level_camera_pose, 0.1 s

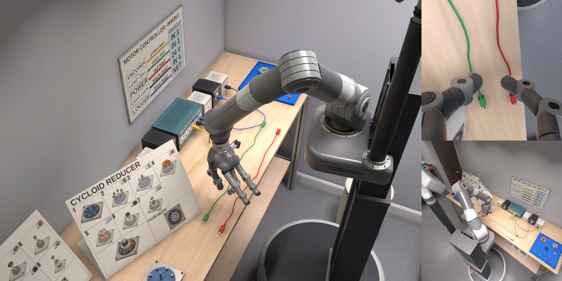R 38 1260 1121, 8 98 -18, 74 -18 -65, 24, tips 0 -25 176, 30 125 157, 0 23 178, -30 125 157. Camera 1346, -1 68 74, 100 1 0
R510815530508598482574482435024t500500500i500500500m500500500r500500500

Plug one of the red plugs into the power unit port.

R509815523507599487583487446025
